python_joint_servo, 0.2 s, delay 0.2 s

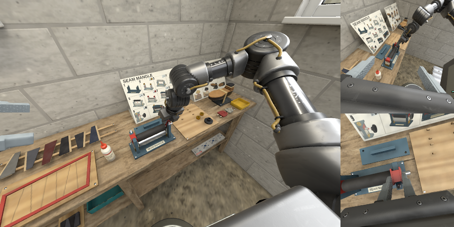R joints 113 24 -113 114 -63 -9 -15, 558 -139 953, 40 10 -91, 26 -97 0, 24. L joints 168 73 -126 141 -34 23 -56, 374 212 1217, 42 -75 -51, -88 -47 -3, 110. Torso joints 671. Base. Head -17 40. Camera 131 -25 1377, 73 -22 -65, -29 -96 0
right.servo_j([1.980, 0.411, -1.965, 1.995, -1.106, -0.156, -0.270])
right.gripper.move(0.024)
left.servo_j([2.927, 1.267, -2.206, 2.469, -0.591, 0.398, -0.972])
left.gripper.move(0.110)
torso.move(0.671)
base.move(0.000, 0.000, 0.000)
head.move(-0.297, 0.702)

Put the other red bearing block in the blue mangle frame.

right.servo_j([1.946, 0.408, -1.975, 1.992, -1.094, -0.193, -0.276])
right.gripper.move(0.000)
left.servo_j([2.926, 1.267, -2.206, 2.468, -0.591, 0.398, -0.973])
head.move(-0.299, 0.705)
